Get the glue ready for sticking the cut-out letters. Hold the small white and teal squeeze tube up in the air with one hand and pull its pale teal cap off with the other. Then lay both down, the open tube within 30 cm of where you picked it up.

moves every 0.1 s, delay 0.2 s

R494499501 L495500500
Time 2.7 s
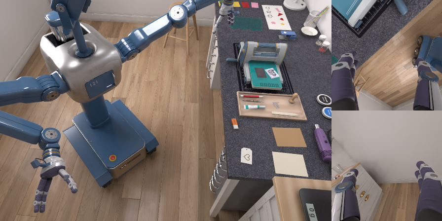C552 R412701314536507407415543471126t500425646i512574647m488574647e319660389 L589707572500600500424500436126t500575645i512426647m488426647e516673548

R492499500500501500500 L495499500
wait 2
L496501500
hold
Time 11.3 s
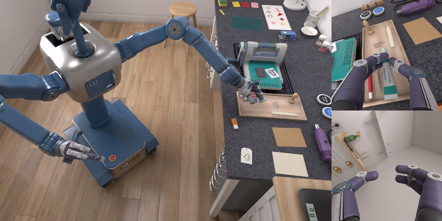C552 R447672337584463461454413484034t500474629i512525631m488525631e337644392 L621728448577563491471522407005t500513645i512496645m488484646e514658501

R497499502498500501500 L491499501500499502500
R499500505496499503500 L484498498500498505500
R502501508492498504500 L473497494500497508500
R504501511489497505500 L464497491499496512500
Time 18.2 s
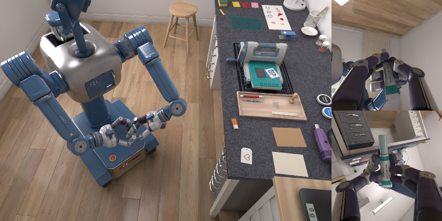C552 R468712390580531551457470585014t500482628i512512630m488514630e380634403 L467720390416550478525499403004t500512645i512497645m488485647e471647461

hold
hold
Lt500497499m500505498
Lt500499500m500502500
Lt500501500i500499500m500499500
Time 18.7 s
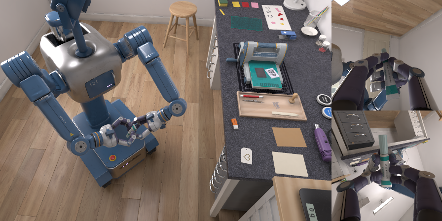C552 R468712390580531551457470585012t500483629i512512630m488513630e380634403 L467720390416550478525499403004t500512645i512497645m488486647e471647461

Lt500503500i500496500m500497500
Lt500505499i500494500m500495499
Lt500510499i500485501m500491499
Lt500507500i500486501m500495500
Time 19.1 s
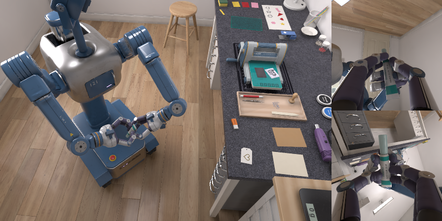C552 R468712390580531551457470585012t500483629i512512630m488513630e380634403 L467720390416550478525499403008t500514646i512495645m488483647e471647461

Li500489501m500499500
L499500502
L501501504
L505502507
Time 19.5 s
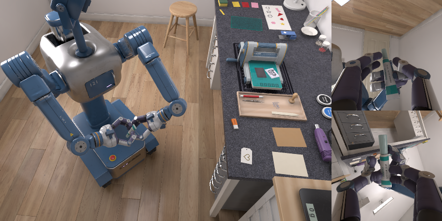C552 R468712390580531551457470585012t500483629i512512630m488513630e380634403 L467720390416550478525499403025t500522645i512481646m488478647e471647461

L511504511
L516506513499500498500
R502499500502501501500 L519505512497500495500
R504500498504501502500 L520501508495501491500
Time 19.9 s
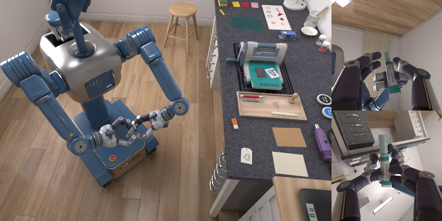C552 R468712390580531551457470585012t500483629i512512630m488513630e380634403 L471721393416550478525498403026t500522645i512480646m488479647e474647462

R508501496508502503500 L519496503493501488500
R512501495511503505500 L517493498491502485500
R516502493514504506500 L516491496490502484500
R518503492516504506500 L516490495489502483500
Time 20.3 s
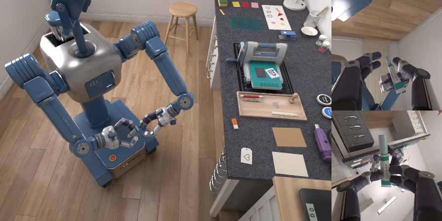C552 R471712389580530552460461583012t500483629i512512630m488513630e382635402 L480722395424559474523487404026t500522645i512480646m488479647e478645467

R519503491516504506500 L516490495490501484500
R519503491517504507500 L516490495490501483500
R519503492517504507500 L515491495490502483500
R519503492516505507500 L515491495490502483500
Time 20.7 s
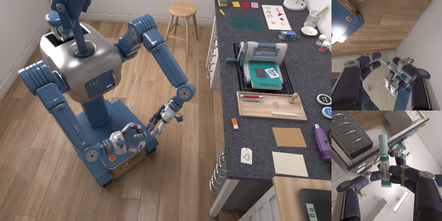C552 R480714384580525554470439573012t500483629i512512630m488513630e391640400 L488719392439572465515467407026t500522645i512480646m488479647e475640471

R518502492516505507500 L516491495490501484500
R518503492516504507500 L516491496490501484500
R519503492517504507500 L516492496489502483500
R519503492517505506500 L515492495489502483500
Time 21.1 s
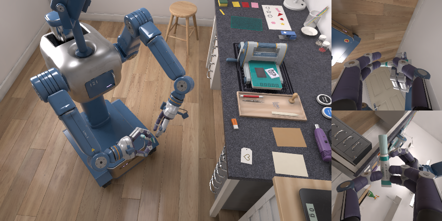C552 R488715380581521555482420557012t500483629i512512630m488513630e399647398 L496715389457579455502451413026t500522645i512480646m488479647e471636475

R519503492517505506500 L515491495490501484500
R519503492517505507500 L516491495490501484500
R519503492516504507500 L516492495490501483500
R519503492516504507500 L516492495490501483500
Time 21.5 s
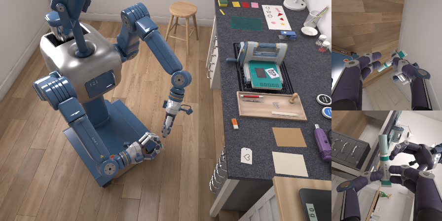C552 R497717376582515555494407535012t500483629i512512630m488513630e406654395 L504712386475579444486440421026t500522645i512480646m488479647e468633479

R518502492516505507500 L514492496490502485500
R518502493517505507500 L513493496491502486500
R518502494517505506500 L510495497493501489500
R518503493517504507500 L507496499495500492500
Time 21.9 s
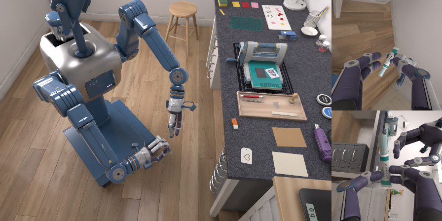C552 R506719372584511553506401511012t500483629i512512630m488513630e411662393 L512709384492574433469434431026t500522645i512480646m488479647e466631482

R518503492517504507500
R518503493516505507500
R518502494516505507500 L498500501
R517502494516504506500
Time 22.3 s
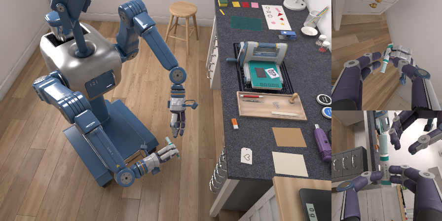C552 R515720368586507550517403485012t500483629i512512630m488513630e415670391 L515708383499570429463433435026t500522645i512480646m488479647e465630483

R515502495515504506500
R512502496513504505500
R507500498509503503500
R504499500505502502500
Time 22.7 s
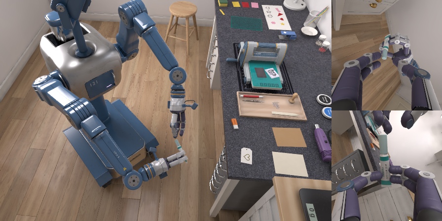C552 R523722364588504547525411462012t500483629i512512630m488513630e418679391 L515708382499570429463434435026t500522645i512480646m488479647e465630483

R500499502503501501500
hold
R497498504500500500500
hold
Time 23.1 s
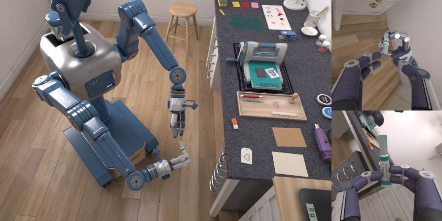C552 R526722363589503545526415454012t500483629i512512630m488513630e419682390 L515708382499570429463434435026t500522645i512480646m488479647e465630483

R497498504 L499499501
L500501499500500499500
L502504496
L504506492
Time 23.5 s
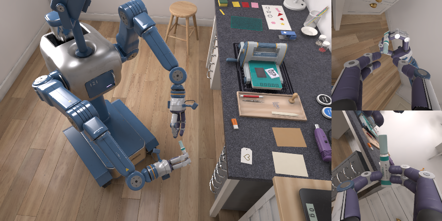C552 R526722363589504545526415455012t500483629i512512630m488513630e420682390 L515708382499570429463434435026t500522645i512480646m488479647e465630483

L505508489
L505509489
L504508491
L502504494
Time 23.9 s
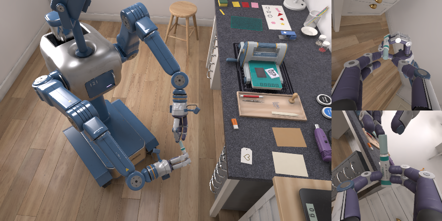C552 R526722363589504545526415455012t500483629i512512630m488513630e420682390 L517711378499570429463434435026t500522645i512480646m488479647e468632479

L501502497499499499500
hold
L498500501500500500500
hold
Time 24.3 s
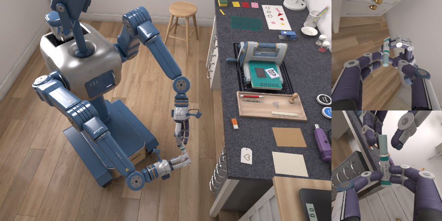C552 R526722363589504545526415455012t500483629i512512630m488513630e419682390 L519713375500570429462434435026t500522645i512480646m488479647e470635476

hold
Lt500495500i500504500m500505500
hold
Lt500495500m500505500
Lt500495500i500504500m500505500
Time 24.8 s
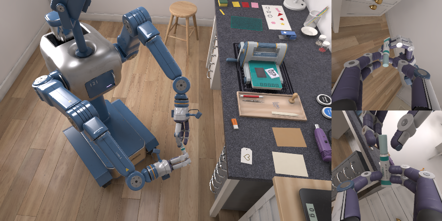C552 R526722363589504545526415455012t500483629i512512630m488513630e420682390 L519713375500570429463434435024t500521645i512480646m488480647e470635476

Lt500495500i500504500m500505500
Lt500495500i500504500m500505500
Lt500495500i500504500m500505500
Rt500518488i500487493m500486493 Lt500495500i500504500m500501500
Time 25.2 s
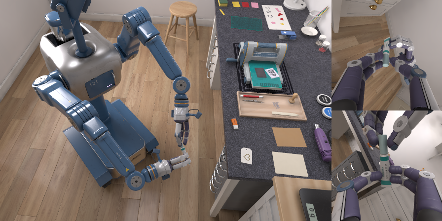C552 R526722363589504545526415455012t500483629i512512630m488513630e420682390 L519713375500570429463434435011t500514645i512485646m488486647e470635476

Lt500501500i500504501
Li500504500
Li500505500m500501499
Lt500498499i500501499m500502499
